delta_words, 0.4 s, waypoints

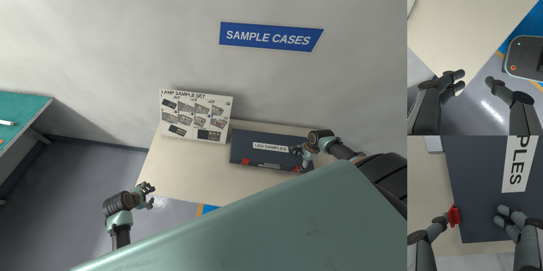R 513 802 361, 10 100 2, 15 -3 99, 80, tips 0 -52 145, 12 47 145, -12 42 147. L -253 785 179, 11 93 35, 45 27 -85, 36, tips 0 27 145, 12 -26 147, -12 -26 147. Base. Head -20 57. Camera 888, 0 84 54, 100 0 0

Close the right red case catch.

R left 1 down 10 near 4 tipnear 2 close 76t500544491i500464496m500471494 L right 1 away 1 tipaway 0 open 1t500500500i500500500m500500500 B500500500
